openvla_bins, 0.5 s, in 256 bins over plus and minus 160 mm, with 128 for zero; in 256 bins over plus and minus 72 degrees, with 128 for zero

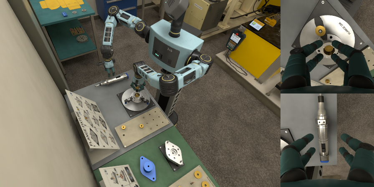R -247 -174 1323, -5 59 81, -43 -74 51, 59, tips 19 -38 131, 19 38 131, -19 37 131, -19 -38 131. L -18 -43 1240, -5 59 81, 94 29 -15, 19, tips 18 17 131, 19 -17 131, -19 -17 132, -19 17 131. Base. Camera 1079, 5 -59 -81

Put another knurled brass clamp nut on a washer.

128 128 128 128 128 128 135 128 128 128 128 128 128 128 128 128 128 128 128 135 182 89 133 77 59 42 128 128 128 128 128 128 128 128 128 128 128 128 128 128 128
